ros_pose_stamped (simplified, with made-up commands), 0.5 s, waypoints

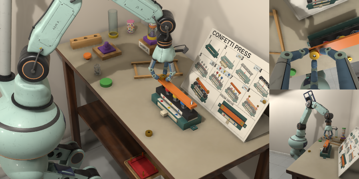R 438 -195 904, 1 1 -100, -77 -64 -1, 35, tips 0 -25 146, 22 13 146, -22 13 146. Camera -411 -1371 1895, 42 69 -59, 86 -52 0
pose: {position: {x: 0.4379, y: -0.1951, z: 0.9045}, orientation: {x: -0.906, y: 0.424, z: -0.005, w: 0.005}}
gripper: {position: 0.0353}
thumb: {thumb_x: 0.0000, thumb_y: -0.0253, thumb_z: 0.1461}
index: {index_x: 0.0220, index_y: 0.0132, index_z: 0.1465}
middle: {middle_x: -0.0224, middle_y: 0.0133, middle_z: 0.1464}

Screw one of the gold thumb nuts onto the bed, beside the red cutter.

pose: {position: {x: 0.4381, y: -0.1950, z: 0.9045}, orientation: {x: -0.993, y: -0.119, z: -0.008, w: 0.002}}
gripper: {position: 0.0365}
thumb: {thumb_x: 0.0000, thumb_y: -0.0266, thumb_z: 0.1463}
index: {index_x: 0.0224, index_y: 0.0127, index_z: 0.1467}
middle: {middle_x: -0.0227, middle_y: 0.0132, middle_z: 0.1467}
